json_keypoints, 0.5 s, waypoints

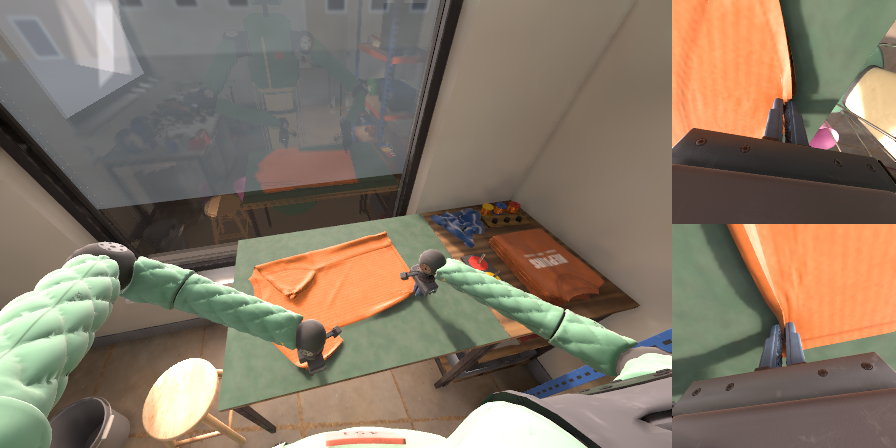R 575 -448 14, 4 0 -100, 99 13 4, 7. L 403 -3 15, 0 0 -100, -99 -14 0, 5. Base. Head -12 43. Camera 141 -21 880, 71 -15 -69, -20 -98 0
{"right": {"points": [570.0, -448.1, 133.8, 561.5, -449.5, 13.4, 588.2, -446.0, 14.5]}, "left": {"points": [402.9, -2.8, 134.6, 390.4, -4.5, 14.6, 415.5, -1.1, 14.6]}, "base": [0.0, 0.0, 0.000], "head": [-0.203, 0.751]}

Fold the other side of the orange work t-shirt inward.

{"right": {"points": [576.6, -447.5, 131.1, 566.8, -448.9, 10.7, 594.4, -445.2, 11.6]}, "left": {"points": [407.8, -1.7, 132.5, 399.2, -3.1, 12.4, 419.4, -0.4, 12.6]}, "base": [0.1, -0.1, 0.000], "head": [-0.205, 0.751]}
